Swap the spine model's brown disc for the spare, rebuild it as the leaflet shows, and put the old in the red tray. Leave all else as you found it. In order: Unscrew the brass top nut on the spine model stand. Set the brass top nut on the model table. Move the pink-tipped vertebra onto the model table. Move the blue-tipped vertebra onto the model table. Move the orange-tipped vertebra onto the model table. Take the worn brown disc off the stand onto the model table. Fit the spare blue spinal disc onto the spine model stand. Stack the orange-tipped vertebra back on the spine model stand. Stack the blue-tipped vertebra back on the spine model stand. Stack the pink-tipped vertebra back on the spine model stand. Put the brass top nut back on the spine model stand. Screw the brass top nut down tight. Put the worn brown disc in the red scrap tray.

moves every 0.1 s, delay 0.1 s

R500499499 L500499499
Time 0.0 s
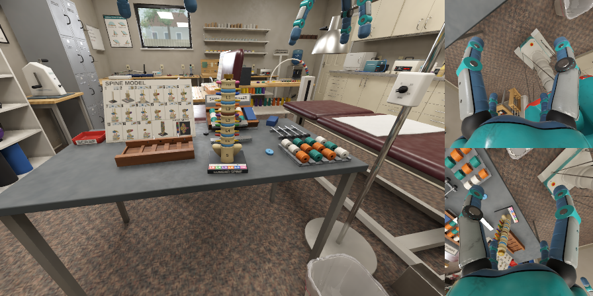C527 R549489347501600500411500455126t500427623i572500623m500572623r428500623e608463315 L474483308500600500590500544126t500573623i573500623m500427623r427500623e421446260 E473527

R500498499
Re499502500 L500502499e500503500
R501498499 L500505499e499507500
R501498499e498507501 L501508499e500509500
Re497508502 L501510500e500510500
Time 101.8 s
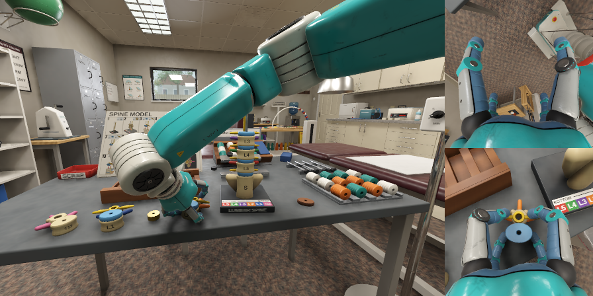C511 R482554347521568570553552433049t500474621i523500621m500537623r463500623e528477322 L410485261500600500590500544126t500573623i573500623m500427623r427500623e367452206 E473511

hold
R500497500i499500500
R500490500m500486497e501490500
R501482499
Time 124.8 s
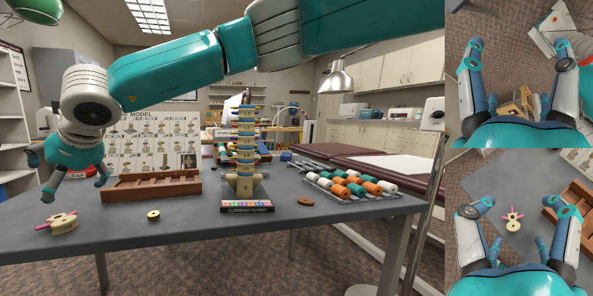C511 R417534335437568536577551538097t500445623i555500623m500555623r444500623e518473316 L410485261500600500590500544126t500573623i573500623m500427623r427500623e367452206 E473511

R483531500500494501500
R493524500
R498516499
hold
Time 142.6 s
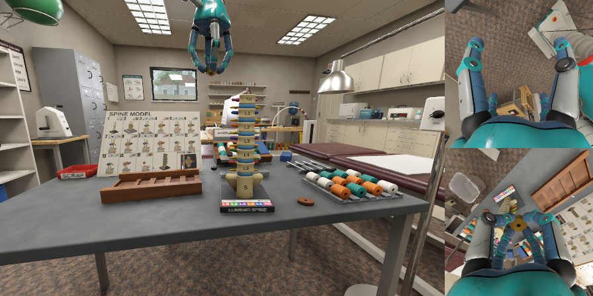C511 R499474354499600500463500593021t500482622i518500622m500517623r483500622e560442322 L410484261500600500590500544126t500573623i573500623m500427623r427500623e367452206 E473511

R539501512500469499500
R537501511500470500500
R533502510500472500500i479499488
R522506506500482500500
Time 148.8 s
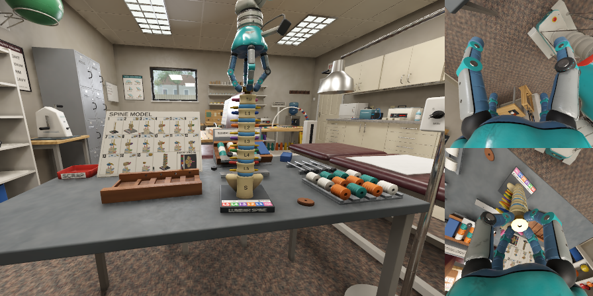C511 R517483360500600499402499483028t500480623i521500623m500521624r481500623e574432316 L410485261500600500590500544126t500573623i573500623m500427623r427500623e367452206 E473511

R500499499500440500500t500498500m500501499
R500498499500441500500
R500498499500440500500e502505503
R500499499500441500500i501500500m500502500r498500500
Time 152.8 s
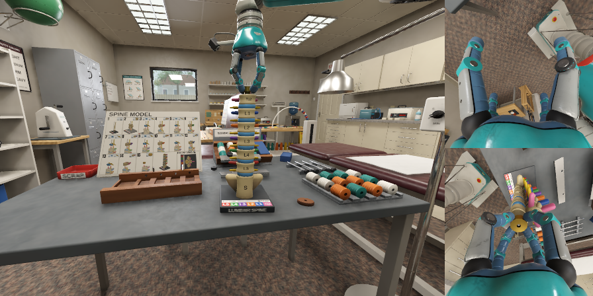C511 R517483360500600500594501535023t500481623i519500623m500517623r483500623e576443322 L410485261500600500590500544126t500573623i573500623m500427623r427500623e367452206 E473511

R500498500500556500500t500514493i479500489m500481490r519500490
R500498500500555500500t500516492i477499488m501479489r521499488
R501497501500556500500e499492496
R501497501500557500500r521499488
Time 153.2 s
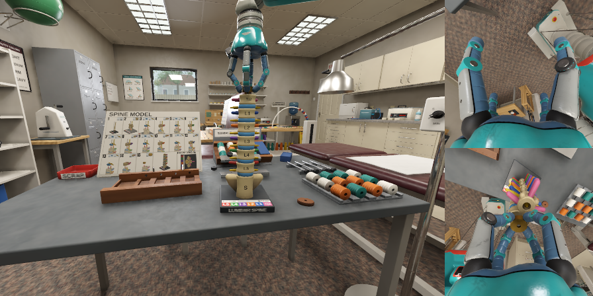C511 R517483360499600499589500454022t500482623i518500623m500517623r483500623e576441321 L410485261500600500590500544126t500573623i573500623m500427623r427500623e367452206 E473511

R501498501501557500500i478499488r521499488
R501498501501556500500
R502497500500557500500
R502498501500556500500e498492496
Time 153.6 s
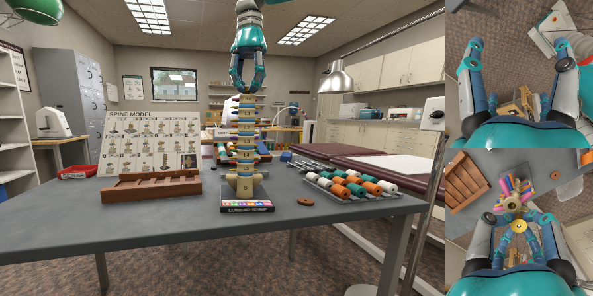C511 R517483360499600499514499401022t500482623i518500623m500517623r483500623e576439319 L410484261500600500590500544126t500573623i573500623m500427623r427500623e367452206 E473511

R502498501500556500500
R502497500500556500500
R502497500500556500500
R502498500500556500500
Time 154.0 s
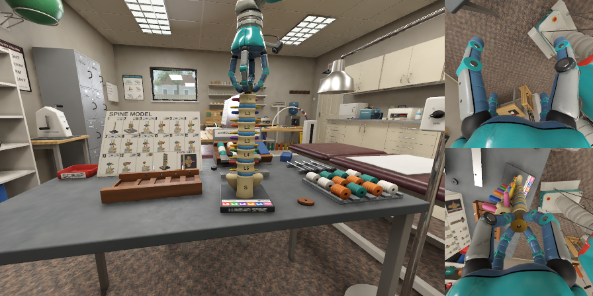C511 R517483360499600499436499423022t500482623i518500623m500517623r483500623e575435318 L410484261500600500590500544126t500573623i573500623m500427623r427500623e367452206 E473511

R502497500500557499500e497490494
R502497500500557499500
R502497500501556500500
R503497500501556500500
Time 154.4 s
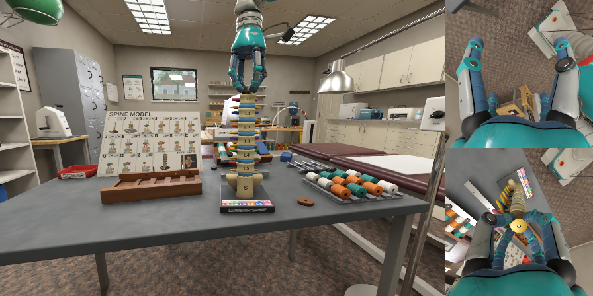C511 R517483360499600500400499496022t500482623i518500623m500517623r483500623e574432316 L410485261500600500590500544126t500573623i573500623m500427623r427500623e367452206 E473511

R502497500500552500500
R502497500500534500500i478499487m501478488r521499488
hold
hold
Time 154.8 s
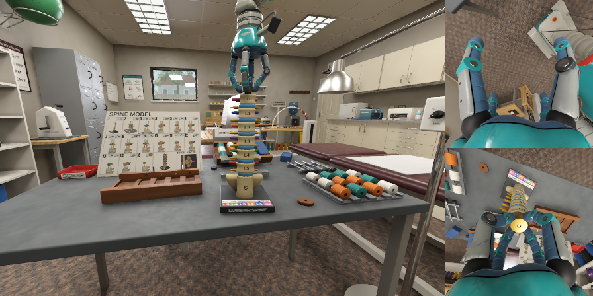C511 R517484360499600500407499536022t500482623i518500623m500517623r483500623e573430315 L410485261500600500590500544126t500573623i573500623m500427623r427500623e367452206 E473511

hold
R502497499500494500500t500508497i488499495m501488495r511499495
R502497499500485500500t500501500i499500500m500499500r501500500
R502497499500468499500t500499500i501500500m500501500r499500500
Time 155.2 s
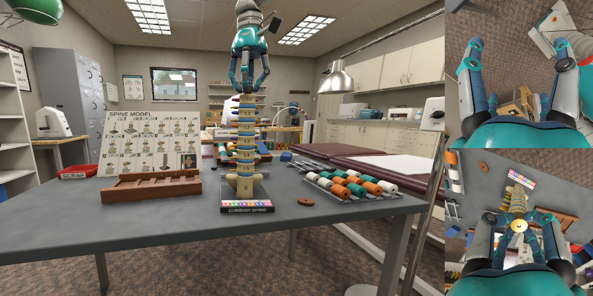C511 R517483360499600500402499521024t500481623i520500624m500519624r482500624e573431315 L410485261500600500590500544126t500573623i573500623m500427623r427500623e367452206 E473511

R502498499500453499500t500497500i502500500m500502500r498500500
R501499499500445500500t500496499i503500499m500503499r496500499e503506503
R501499499500443500500i504500499m500503499
R500498499500444500500t500498500i503500500r497500500
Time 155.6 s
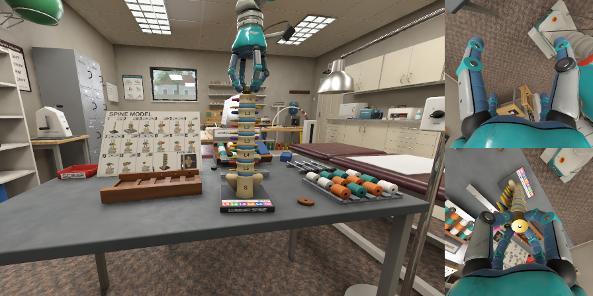C511 R517483360500600500418499443031t500478622i523500623m500522623r479500623e574433317 L410484261500600500590500544126t500573623i573500623m500427623r427500623e367452206 E473511

R500499499500445500500m500502499r497500500
R500499500500445500500m500502500
R501499499500443500500t500499500m500501500
R501499499500444500500e502504502
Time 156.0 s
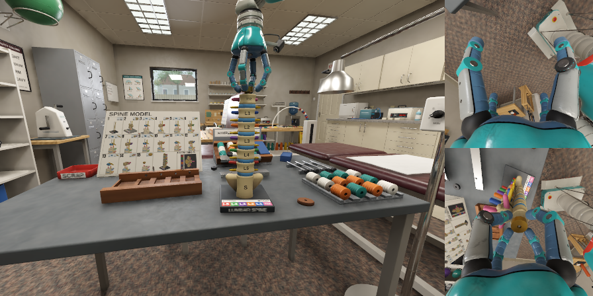C511 R517483360499600499487499401034t500477623i524500623m500524623r477500623e575437319 L410484261500600500590500544126t500573623i573500623m500427623r427500623e367452206 E473511

R501498499501444500500
R500498499501444500500
R500499499500445500500
R500499499500444500500
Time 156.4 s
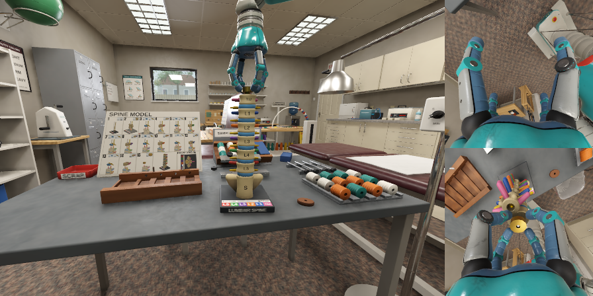C511 R517483360500600500565500424034t500476623i524500623m500524623r476500623e576439320 L410485261500600500590500544126t500573623i573500623m500427623r427500623e367452206 E473511

R500499499500444500500
R501498499500444500500e501504502
R501498499500443500500
R500499499500444500500
